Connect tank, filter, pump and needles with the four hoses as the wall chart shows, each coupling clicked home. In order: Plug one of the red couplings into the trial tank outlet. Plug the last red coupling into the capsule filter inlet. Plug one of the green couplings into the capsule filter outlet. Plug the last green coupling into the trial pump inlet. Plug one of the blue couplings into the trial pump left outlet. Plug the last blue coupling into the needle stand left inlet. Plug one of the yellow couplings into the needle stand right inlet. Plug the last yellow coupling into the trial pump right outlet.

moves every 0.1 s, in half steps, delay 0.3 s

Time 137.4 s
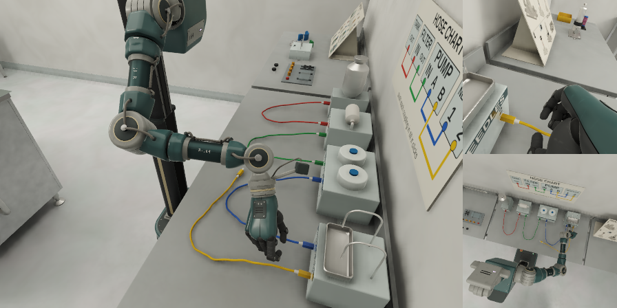C539 R527644343542590485468499405011t517528607i517566608m507543574r490540566l479539560e430595392

R458490595502448498500
R462496595502448498500e437418490
R464502593502448496500
R464508593502448496500
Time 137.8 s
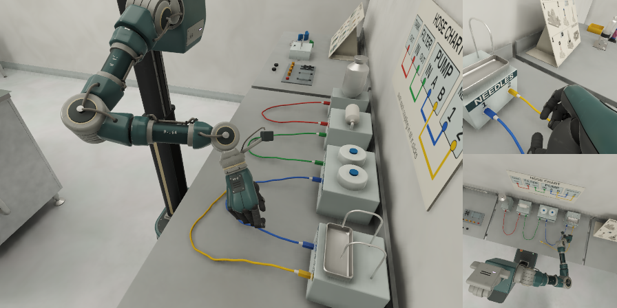C539 R518639362546589501503499400011t517528607i517566608m507543574r490540566l479539560e411579388

R466514591502448498500
R468520590500448498500e465472512
R472526590502448498500e474476508
R474532590502450498500e490480501
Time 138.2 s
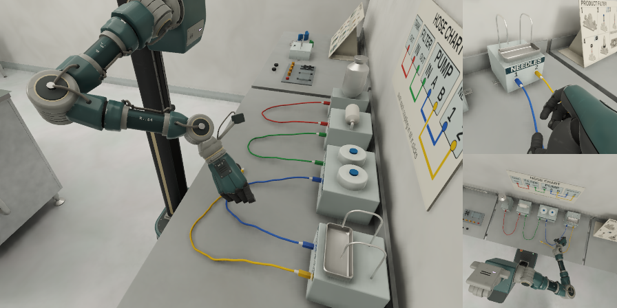C539 R510640382544588518539500408011t517528607i517566608m507543574r490540566l479539560e401569390

R478540590502450498500e504488494
R482550589502450498500e517500489
R487558579504454498500
R492562565502462498500
